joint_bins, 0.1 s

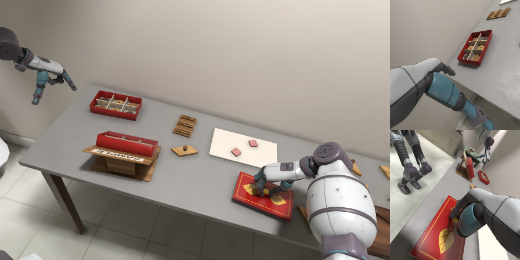R joints 124 60 -91 73 126 -88 -93, 759 -436 60, 0 -1 -100, -25 97 -1, 10, tips 22 42 153, 34 72 154, 8 71 154. L joints 35 98 -6 115 86 -48 15, 638 496 79, -7 2 -100, -97 22 7, 105, tips 70 38 134, 34 -130 154, 8 -44 91. Torso joints 289. Base. Camera 192 -356 802, 64 27 -72, 52 -84 14

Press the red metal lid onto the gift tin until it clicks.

134 128 126 133 130 126 134 0 128 130 126 128 126 127 128 127 127 129 128 128 128 128 128 128 225 128 128 128 128 128 128 128 128 128 127 128 128 128
